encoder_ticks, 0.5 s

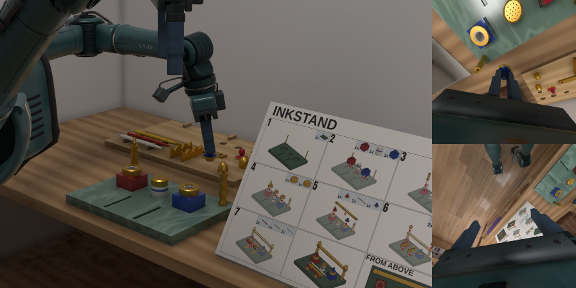R joints 147 33 -105 103 -41 98 -114, 332 -117 401, 0 0 -100, 0 100 0, 110. L joints 87 62 -86 110 -98 85 -135, 464 279 129, 18 -1 -98, 6 100 0, 13. Torso joints 376. Base. Camera 213 -1132 613, 17 93 -32, 98 -17 3
3719,2426,848,3218,1583,3160,755,110,3038,2750,1071,3305,931,3014,517,13,376,0,0,2048

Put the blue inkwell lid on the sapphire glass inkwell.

3719,2425,848,3218,1583,3159,755,110,3006,2721,1065,3440,909,2996,512,0,376,0,0,2048
